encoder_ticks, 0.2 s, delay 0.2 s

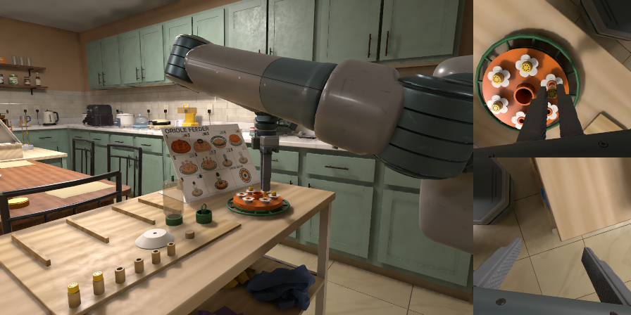R joints 106 59 -93 101 -71 89 -41, 586 -336 1008, 3 23 -97, 99 -11 0, 97. L joints 107 20 -109 98 -75 75 -42, 600 54 909, 0 0 -100, -91 42 0, 15. Torso joints 619. Base. Camera -90 626 1154, 82 -55 -17, -56 -83 0
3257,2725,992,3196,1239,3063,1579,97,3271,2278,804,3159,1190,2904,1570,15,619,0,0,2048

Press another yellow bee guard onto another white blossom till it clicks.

3257,2725,992,3196,1239,3063,1579,97,3264,2277,801,3161,1182,2898,1573,9,619,0,0,2048
